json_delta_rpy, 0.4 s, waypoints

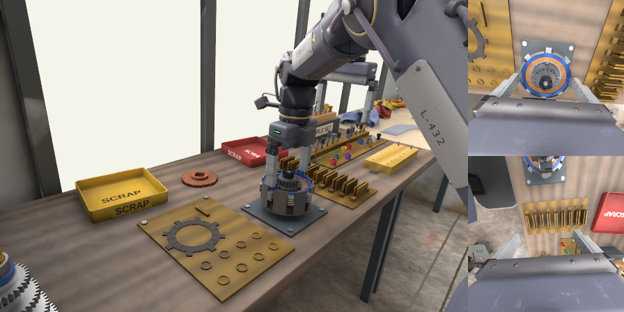R 507 -213 215, 0 0 -100, 100 0 0, 110. L 517 -28 99, 0 0 -100, 0 -100 0, 110. Base. Camera 167 490 377, 66 -65 -37, -69 -72 4

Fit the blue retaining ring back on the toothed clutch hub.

{"right": {"position": {"x": -0.1, "y": 0.0, "z": -0.1}}, "left": {"position": {"x": -7.5, "y": 0.2, "z": 57.3}, "rotation": {"roll": -0.1, "pitch": -0.1, "yaw": 0.0}}, "base": {"forward": -0.1, "left": -0.2, "turn_left": 0.0}}
